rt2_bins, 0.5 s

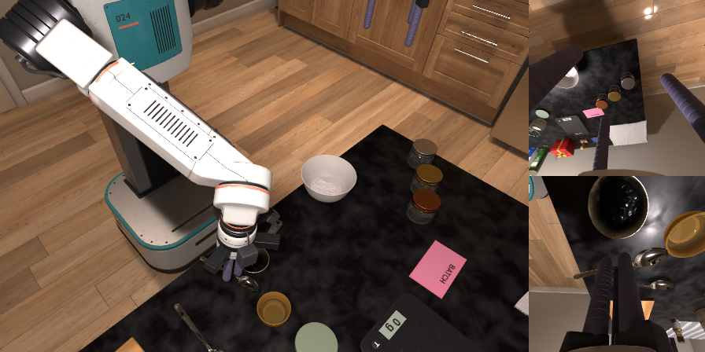R 731 -224 71, -6 -14 -99, 69 71 -14, 12. L 632 385 340, 0 0 -100, 0 100 0, 116. Camera 1046 -423 759, -49 46 -74, 68 73 0

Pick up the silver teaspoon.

0 127 134 139 108 157 190 234 128 128 128 128 128 128 0
